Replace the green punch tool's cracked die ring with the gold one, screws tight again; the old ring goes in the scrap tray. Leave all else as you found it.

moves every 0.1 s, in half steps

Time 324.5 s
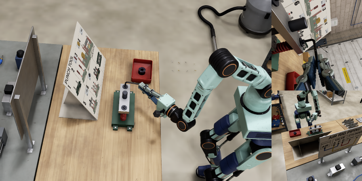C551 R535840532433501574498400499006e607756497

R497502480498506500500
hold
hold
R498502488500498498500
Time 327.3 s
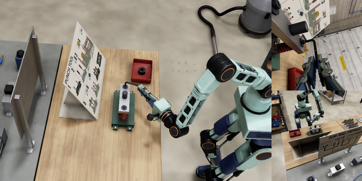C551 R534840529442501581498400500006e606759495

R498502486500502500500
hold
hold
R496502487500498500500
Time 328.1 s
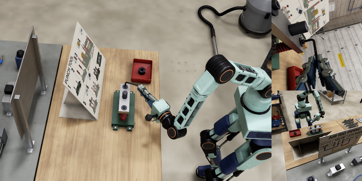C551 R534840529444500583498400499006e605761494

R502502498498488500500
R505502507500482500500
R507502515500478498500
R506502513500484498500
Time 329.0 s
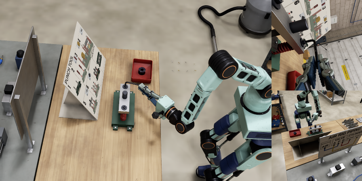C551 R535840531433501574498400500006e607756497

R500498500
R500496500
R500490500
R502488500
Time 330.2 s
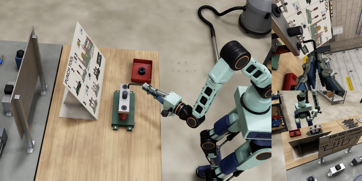C551 R540832525422507563490400499006e616745499

R515486457502468486500
R499492458500468486500
R485498458500468486500
R477504461502470488500
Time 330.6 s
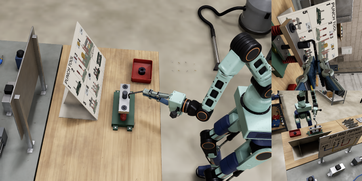C551 R539831515411516543480402495006e625737503

R476504467502474489500
R477504473501480494500
R482502479499486496500
R490502487
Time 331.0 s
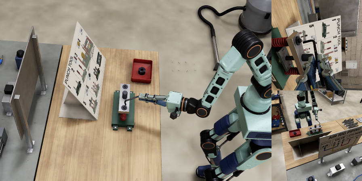C551 R535832510407520531476403491006e627735505

R497500496
hold
hold
R500504500
R500510500500500502500
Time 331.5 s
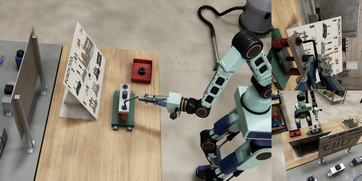C551 R535832510407520530477403491006e627736505

R498512498
R498510498
R498506500
R496506503
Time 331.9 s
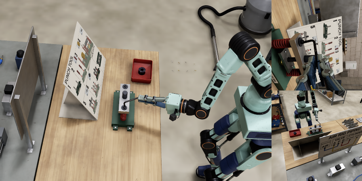C551 R534834510407519530478403491006e624738504

R496506501500500500500
R498508498498500502500
R502512500496502511500
R505516503495500517500
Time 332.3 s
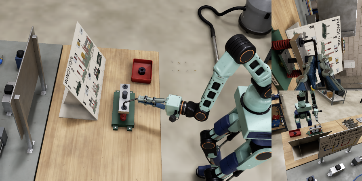C551 R534836510406514531484402494006e621740503

R507518503495500519500
R507516503495500517500
R504514501496500513500
R504510501497500509500
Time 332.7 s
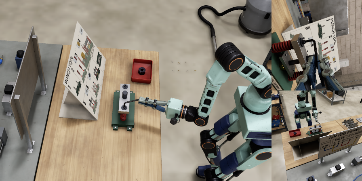C551 R535839510405504530494400497006e612749500

R502504502499500504500
R502502500
R502500500500500500500
hold
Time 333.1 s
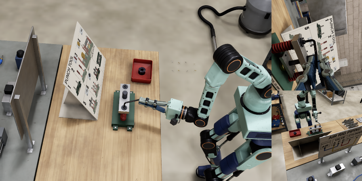C551 R536839510405502530497400497006e611751500

R502500498500502500500
R501500492500512500500
R503500483500520500500
R502500477500522500500
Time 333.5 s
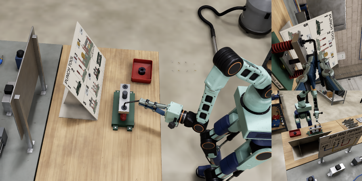C551 R536839508408502538497400497006e611752497

R502500475498520498500
R501500471498522498500
R499500468500526500500
R496500466500530500500
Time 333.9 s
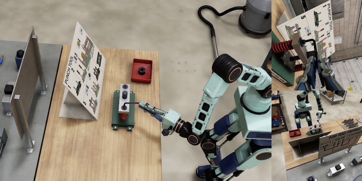C551 R535839503419502559497400498006e610756491

R496502466500528500500
R498502474500514500500
hold
R500502490498496498500
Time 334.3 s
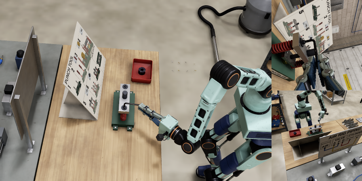C551 R535839501426501567497400498006e609760487

hold
hold
R500502488500500500500
R500502486500502500500
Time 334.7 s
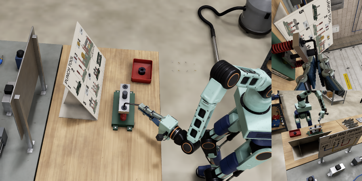C551 R535839500427502568497400499006e609760487

hold
hold
hold
R500502488498502498500
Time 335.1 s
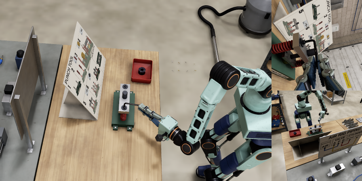C551 R535839500428502569497400499006e609761486

R500502486498504498500
R500502486500502500500
R500502486
hold
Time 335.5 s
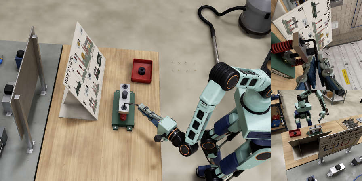C551 R535839500430501571497400499006e608762486

hold
R501502492498494498500
R502502500500488498500
R504502510500482500500
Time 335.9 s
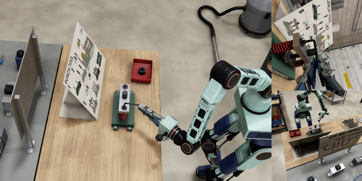C551 R535839500426502567496400499006e609760487

R505500515500478500500
R502500514500486500500
hold
R500500500500500500500
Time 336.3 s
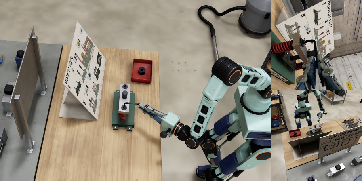C551 R535839502421502561497400499006e610757489

hold
hold
R500500500500502498500
hold
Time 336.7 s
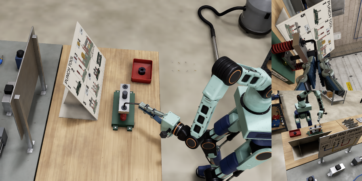C551 R535839502421502561496400499006e610757489

R500498500500502500500
R500494500
R500490500
R502488500
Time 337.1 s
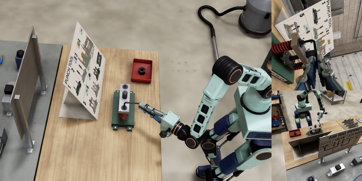C551 R535838502421502561496400499006e610756489

R502492500
hold
hold
R502480500500494500500
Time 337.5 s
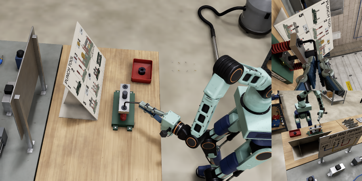C551 R536837502421502561496400499006e611755489

R506458499497486496500
R514442500492468489500
R520438497487454482500
R521456493479450471500
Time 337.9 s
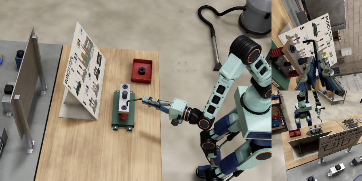C551 R538826502410511542489401503006e625738500

R518482487475452459500
R505520483474458452500
R495550483473464446500
R488562486470472442500
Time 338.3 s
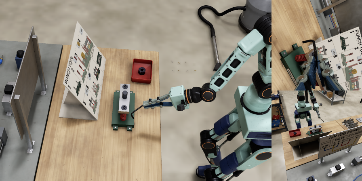C551 R539831498415552504449415513006e647724516

R488560488470478438500
R490560489468484438500
R490562487464486441500
R490566487457488446500
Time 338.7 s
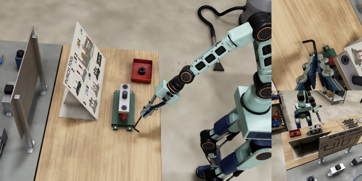C551 R538843496442580482419446522006e641726522

R490568489450490453500e401556579
R492570491441494463500e403572603
R494566491439496474500e413590624
R495558495441498485500e432598629
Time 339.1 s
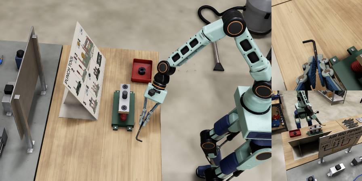C551 R537859495469576442406486531006e621741542

R496548499448500492500
R496538499459502497500
R498528498471502499500
R498516498486502500500
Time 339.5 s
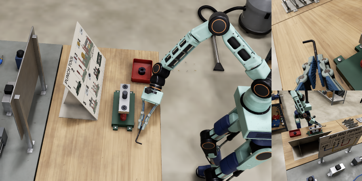C551 R537867494471558424406497534006e613758561

hold
hold
hold
R502516500500502500500
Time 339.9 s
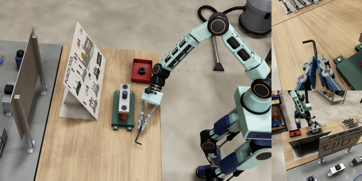C551 R536867494470558424406497534006e613760562

R504530497
R502532498498502502500
R502524500
hold
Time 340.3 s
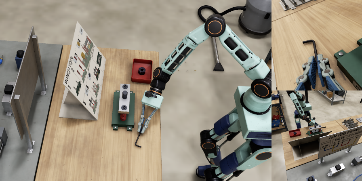C551 R537873494469557424407496535006e611765565

hold
hold
R500506500
R500508500
hold
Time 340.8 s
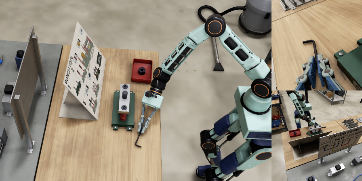C551 R537873494469557424407496536006e611765566

hold
R500506500
R500504500502500500514
hold
R500504500
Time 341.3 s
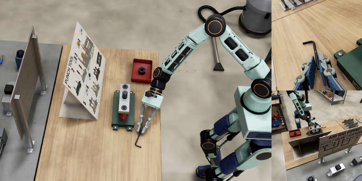C551 R537873494469557424407496536017e611765566

hold
hold
hold
R504484510
R509462517502500500514
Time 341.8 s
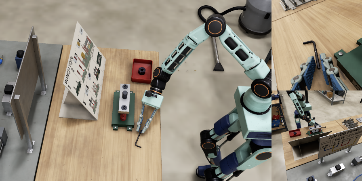C551 R537872495469557424407496536020e612764565

R512444514507492507500
R511444504515482518500
R507460493525470530500
R505478483534462537500
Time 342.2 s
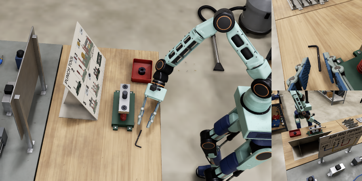C551 R540861496470562427404481522034e618753561

R503490479537456541500
R503492481535452541500
R501494484533452539500
R501494484535452539500
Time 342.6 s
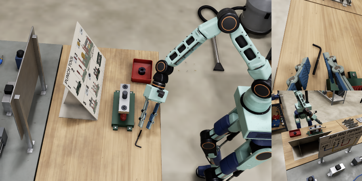C551 R540859492474572436415452481034e619747554

R503496481534450537500
R501494484532450537500
R502496486532448535500
R502496486532446533500
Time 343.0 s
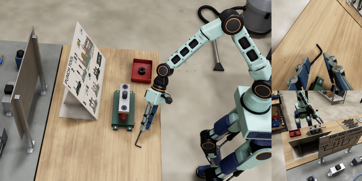C551 R540858488476580445446442439034e620743547

R502496486532446533500
R502494486531446531500
R504494485529444530500
R502496486529444530500
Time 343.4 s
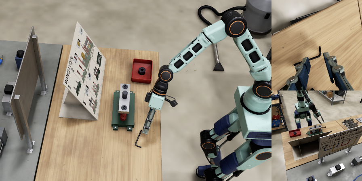C551 R541857485477586455491452413034e621741540

R502496488531444529500
R502496486531442529500
R502496486531442525500
R502494486530442523500
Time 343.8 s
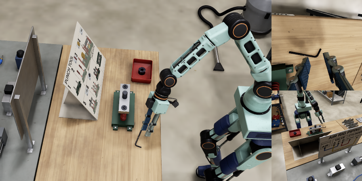C551 R541856482475590465539476411034e622738534

R500494486532442523500
R500494486532442525500
R500494486532442523500
R502494486534440521500
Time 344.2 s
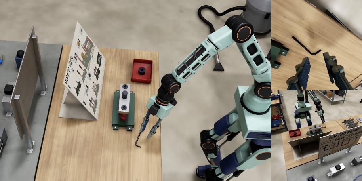C551 R541854479472593476576505435034e623737528

R501496484535440519500
R501496484535442519500
R500496486535442519500
R499496484537442516500
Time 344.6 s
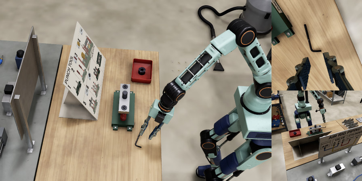C551 R541853476468594487593529479034e624735521

R501496482539442514500
R499498482539444514500e499502472
R499500482539444514500
R497504482542444511500
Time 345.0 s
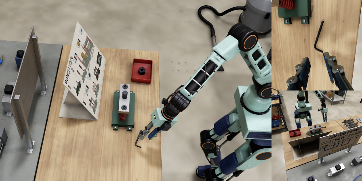C551 R541853472461592499588537530034e624736515

R495510485544446511500
R494516489544446511500
R493520497546448509500
R492522501546452509500
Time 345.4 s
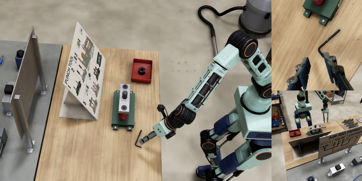C551 R539856469452587512564525573034e622738506

R492522503542458507500
R493520505537464506500
R495516505529474503500
R496512501519482503500
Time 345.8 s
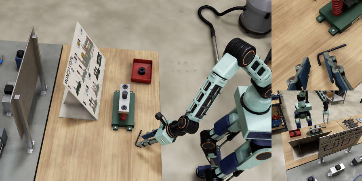C551 R538860470445581521542505591034e620742499

R498506500510492500500
R500502502504498499500
hold
hold
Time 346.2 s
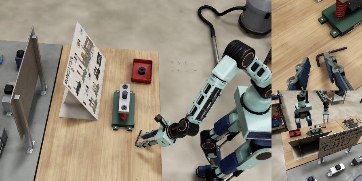C551 R538861470443579523536499593034e620743498

R494516501498498500484
R488530502
R486534502500498502500
R488530500500496502500
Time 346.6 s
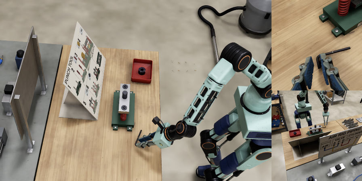C551 R535867470442579522535500594018e617745497

R490526502
R492522503
R494518501
R494514501
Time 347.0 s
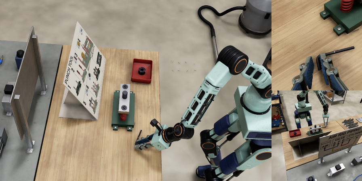C551 R534872471442579521534500594018e614748496

R496510503
hold
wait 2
R498502500500500500491
R498502500500500500491
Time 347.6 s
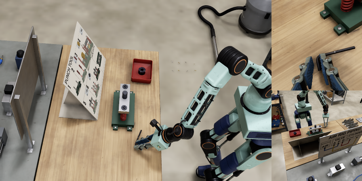C551 R534872471442579521534500594018e614749496

R498502500500500500491
R500502500500500500490
hold
hold
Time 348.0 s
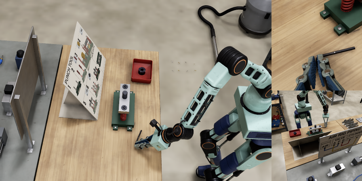C551 R533872471442579521534500594006e614749495

hold
hold
R500484500
R500466500
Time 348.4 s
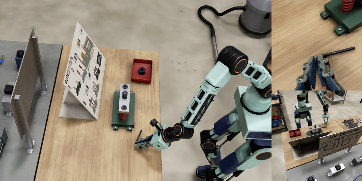C551 R533870471442579521534500594006e614748496

R500454502
R500450500500498500500
R494438499500496500500
R484428499500494500500
